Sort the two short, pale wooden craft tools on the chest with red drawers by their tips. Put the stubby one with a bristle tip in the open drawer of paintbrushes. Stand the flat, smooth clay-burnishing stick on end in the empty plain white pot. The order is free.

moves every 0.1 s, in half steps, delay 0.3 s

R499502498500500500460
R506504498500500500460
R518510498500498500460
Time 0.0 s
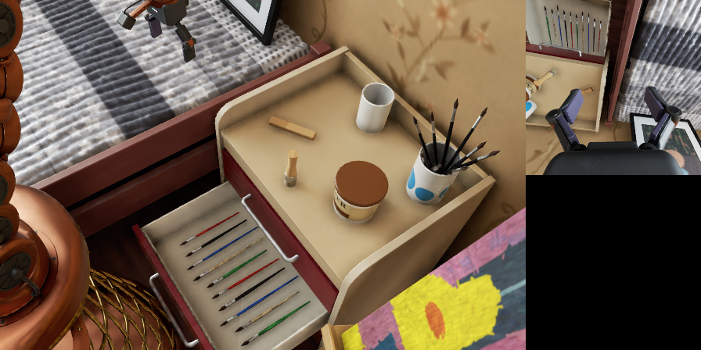C556 R449684458500600500426500568096e426584412

R537522497500490500460
R555532499499478498461
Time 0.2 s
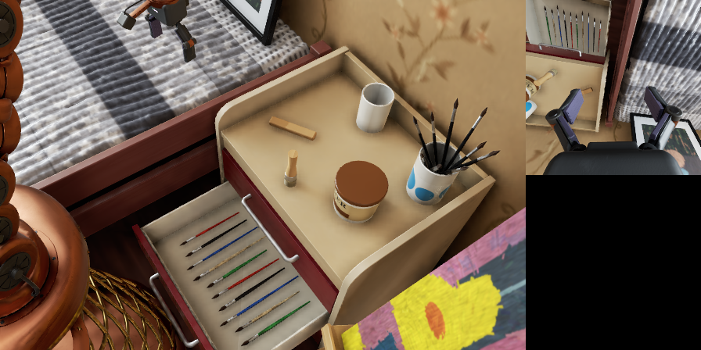C556 R449684458500600500426500568095e426584412

R562536499501470497500
R562538499499464496500
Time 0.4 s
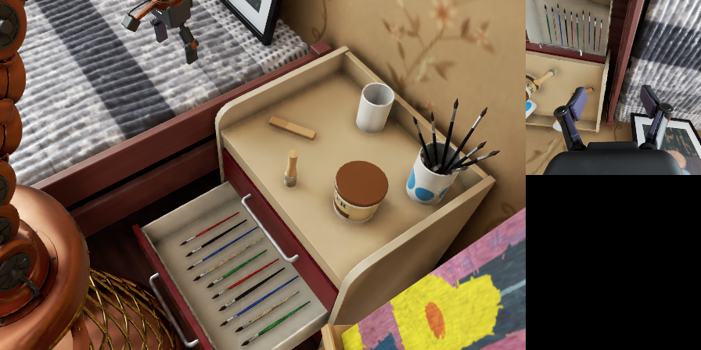C556 R452685458500600500425500567081e427584412

R558538496499460496500
R557536497499460496500
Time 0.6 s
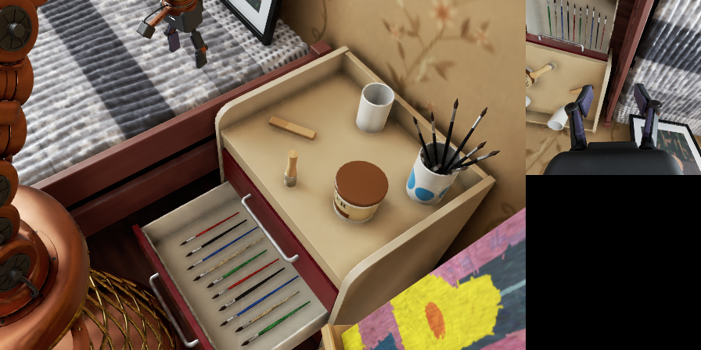C556 R459689458500600499420501559063e432587413

R555534496499460496500
R557536497499460496500
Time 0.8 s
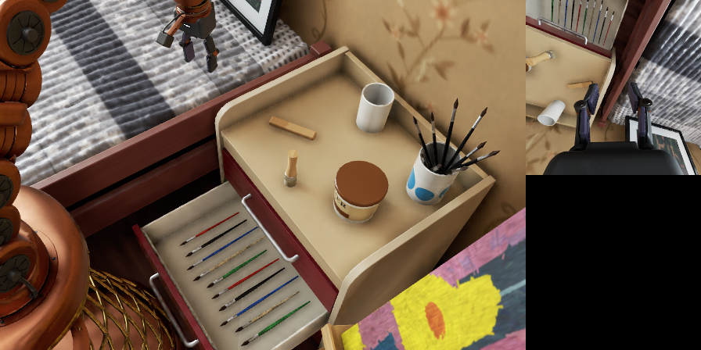C556 R465693457501600499412502548046e437591414

R557536497499460496500
R557534497499460496500
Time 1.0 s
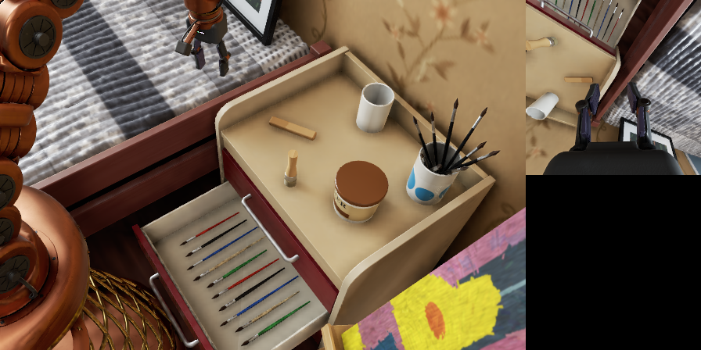C556 R471696457503600499406503535046e441594415

R555534499499460496500
R557536497499460496500
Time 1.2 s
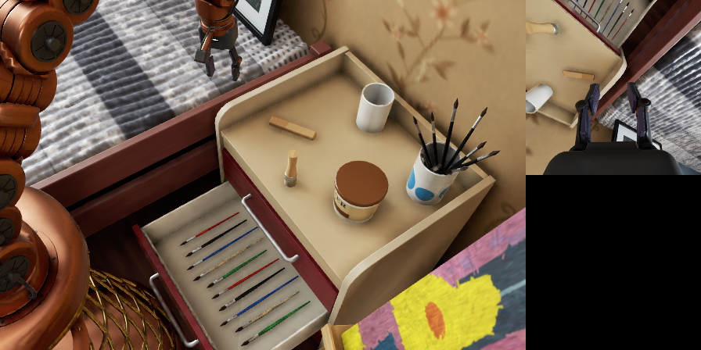C556 R477700457504600499402504520046e446597415

R557536497499462496500
R557534497499462496500
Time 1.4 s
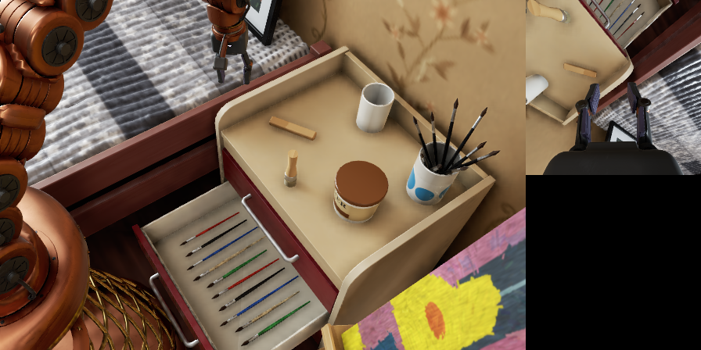C556 R483704457505600499400505506046e450601416

R555534499499460496500
R555536499499460496500
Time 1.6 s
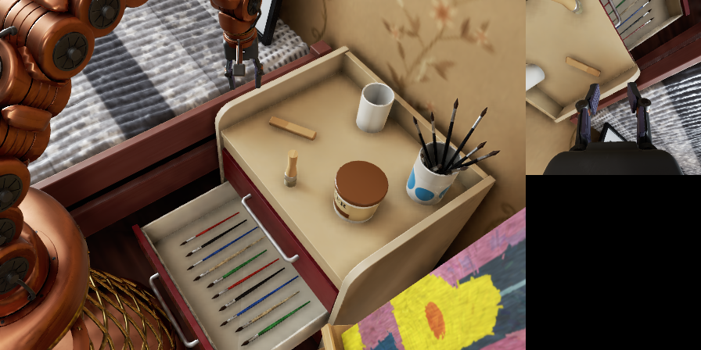C556 R489708456506600499401506491046e454605416

R553538500499460496500
R552540501499460496500
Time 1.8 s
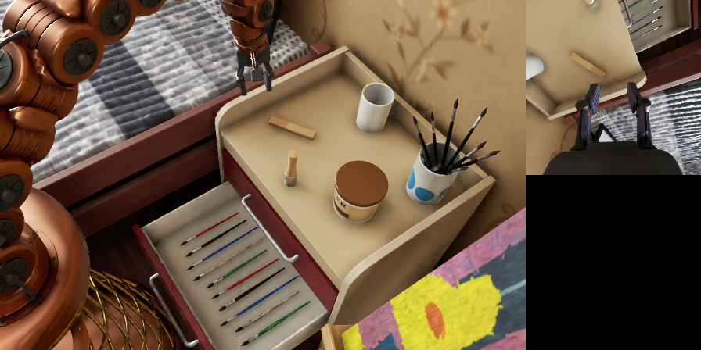C556 R495711456508600499403507477046e458609417

R550542502501460497500
R549544500501460497500
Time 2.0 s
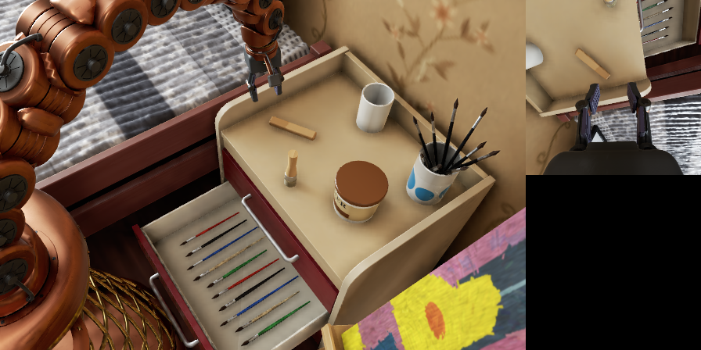C556 R501715456509600500407508463046e462613417

R549544500501460494500
R546546503501460494500
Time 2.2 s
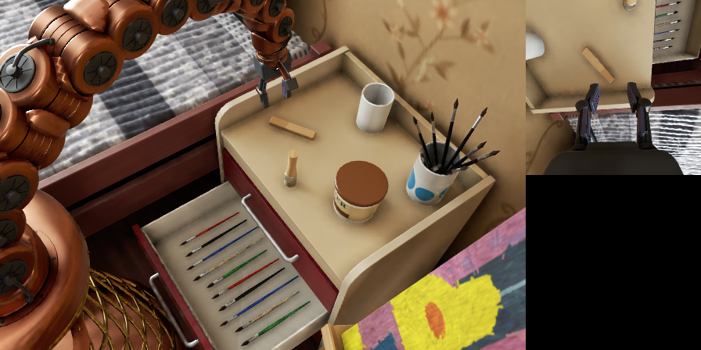C556 R507719457510600501414509450046e465618417

R544548501499462496500
R543550502499462496500
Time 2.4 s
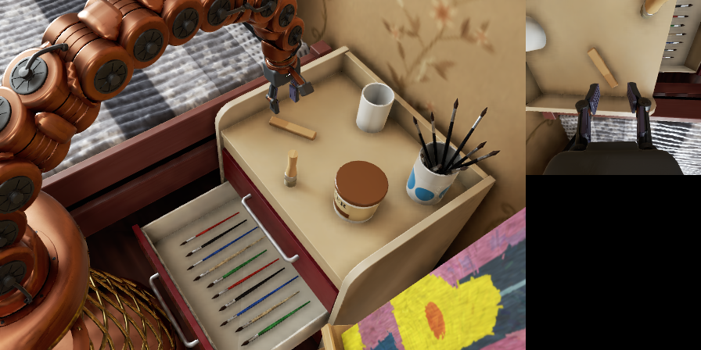C556 R512724456510599502422509438046e469623417

R543556502499464496500
R540558502501466497500
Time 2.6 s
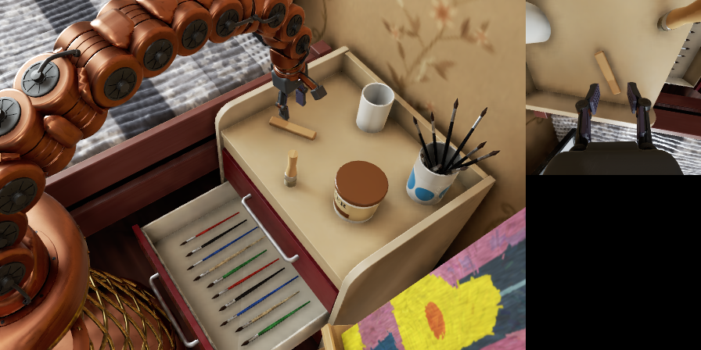C556 R517729457511599503432510427046e473628417

R530556501501476497500
R518542505502488499500
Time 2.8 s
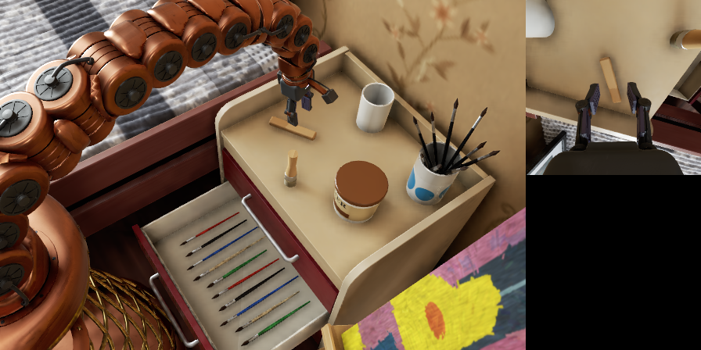C556 R522734457512599504443510418046e476635417

R507526503
R503512501
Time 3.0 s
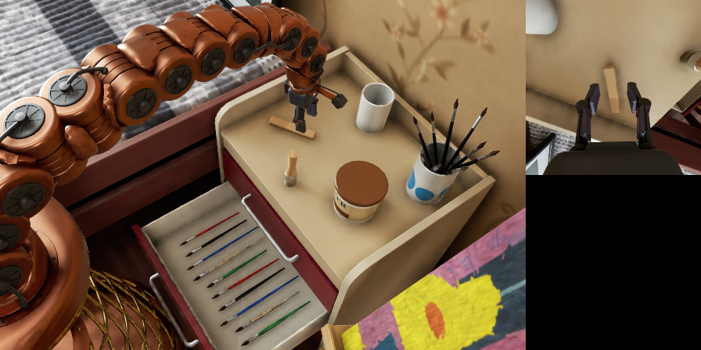C556 R526741457512599505453510412046e479642417

hold
hold
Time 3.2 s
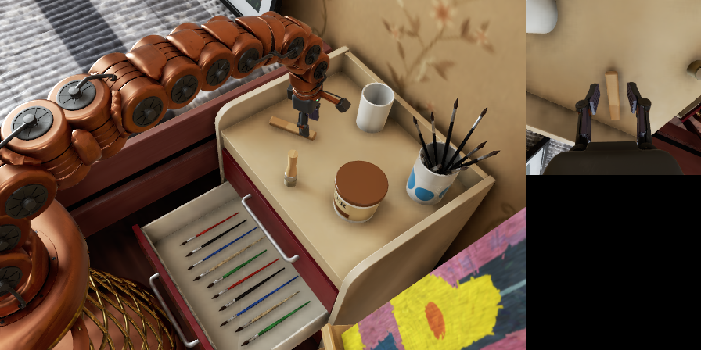C556 R528745457512599505456510411046e481648416

R501502502
R504510502502502499500
